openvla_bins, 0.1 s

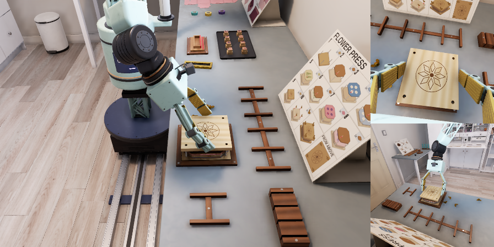R 69 17 899, 58 63 52, -1 65 -76, 149. Base. Camera 674, -4 -75 -65

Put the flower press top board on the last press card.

128 130 130 128 128 128 204 128 128 128
